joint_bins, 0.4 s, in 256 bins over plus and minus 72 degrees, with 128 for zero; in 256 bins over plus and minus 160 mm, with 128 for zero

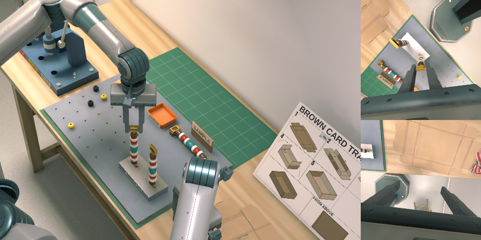R joints 111 74 -88 116 -74 107 -135, 463 -440 272, 0 0 -100, 0 -100 0, 128. L joints 109 16 -97 101 -72 85 -38, 542 -9 219, 0 0 -100, -85 52 0, 29. Torso joints 673. Base. Camera -8 -986 1480, 40 54 -74, 84 -54 5

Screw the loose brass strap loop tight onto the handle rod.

128 128 128 128 128 128 128 255 122 128 136 127 124 135 43 1 128 128 128 128
